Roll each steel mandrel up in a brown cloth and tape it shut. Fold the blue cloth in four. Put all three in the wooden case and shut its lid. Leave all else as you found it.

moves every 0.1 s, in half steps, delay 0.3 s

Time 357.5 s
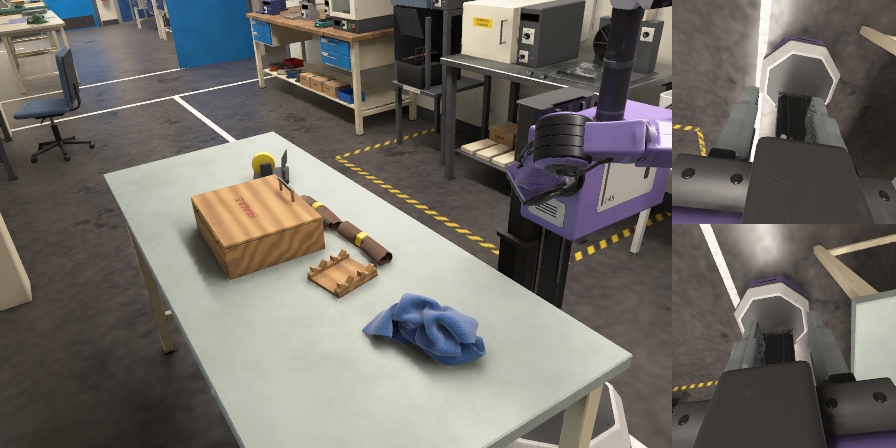C529 R674646441500600500412500452042e594589464 L731645500500600501412500452046e759577578

B501500488
B502500480
B503500474
L499500496 B504500467
R498500501 B505500461
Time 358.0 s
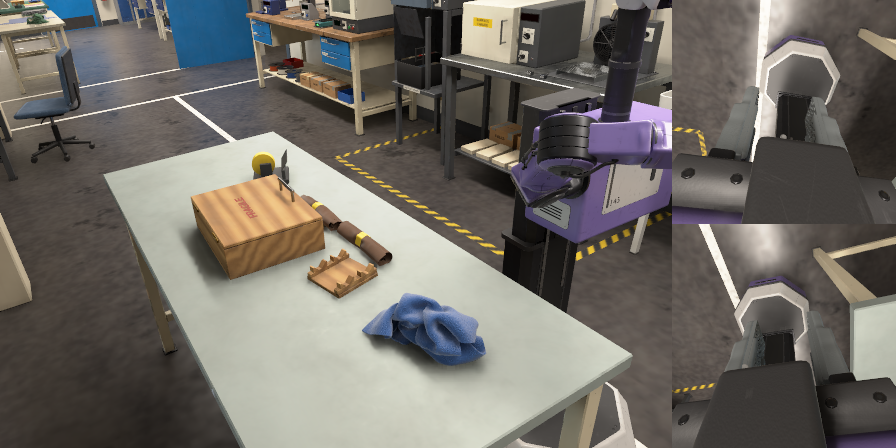C529 R672645440500600499411500454042e591589465 L730645498500600500411500454046e760577573

R496500501500502500500 B506500454
B506500449
B507500443
B508500438
L498500501 B509500433
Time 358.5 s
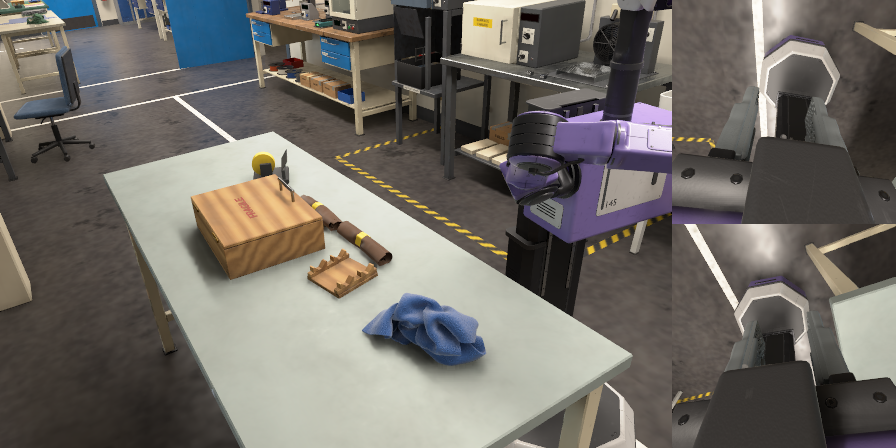C529 R655645435500600500405500468042e577589473 L721645484500600500405500467046e761577554

B509500429
B509500426
L498500501 B509500423
B510499419
B511499417
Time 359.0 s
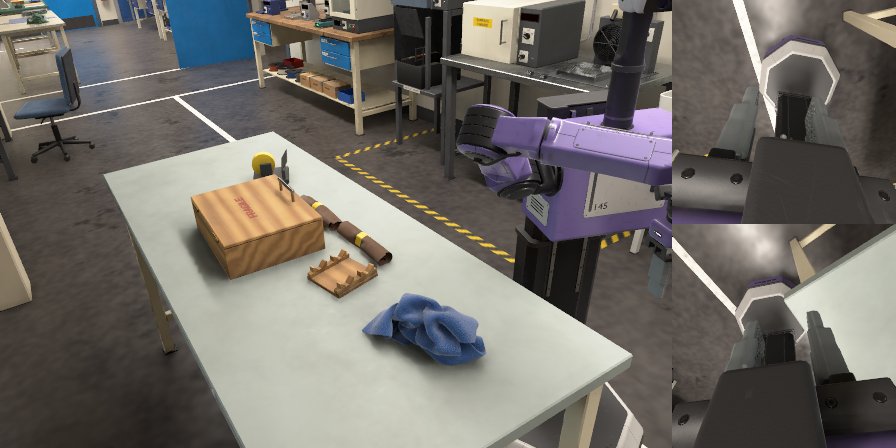C529 R625645434500600500400500492042e558589490 L700645465500600500400500491046e756576522

R498500501 B511499416
B510499415
B510499414
L499498502 B511499415
B511499416
